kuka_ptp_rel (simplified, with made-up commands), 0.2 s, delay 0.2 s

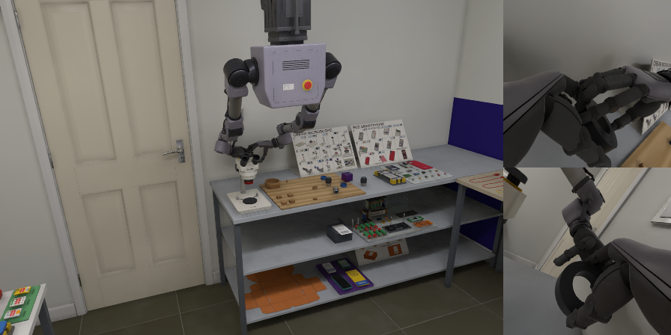R joints 28 -4 47 72 -68 -97, 543 -9 946, 14 55 -83, 26 78 56, 86, tips 15 -1 125, 25 101 126, 5 99 125, -15 96 122, -38 95 107. L joints 30 -4 44 65 -59 -26, 553 15 949, -26 -79 -56, -95 31 1, 96, tips 15 12 123, 26 -105 124, 5 -106 125, -16 -107 121, -39 -100 105. Torso joints 762. Base. Camera -1539 681 1639, 90 -29 -33, -32 -95 -5

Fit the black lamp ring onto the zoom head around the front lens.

R: GRIP(70.4)
L: PTP_REL {A1 0.41, A2 -0.18, A3 -1.29, A4 0.79, A5 0.52, A6 -1.09}
